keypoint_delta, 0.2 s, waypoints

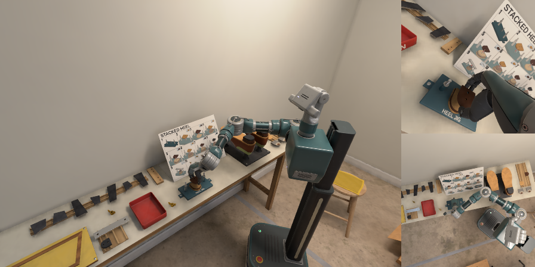R -19 868 897, 0 100 0, -60 0 80, 46, tips 15 16 124, 24 76 126, 6 77 125, -10 43 56, -22 42 51. Base. Camera 937, 1 53 85, 100 -1 0

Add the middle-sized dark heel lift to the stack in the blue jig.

R501508500491501513507501490t501513498i500494499m500494498r501500500l500500500 B501500500
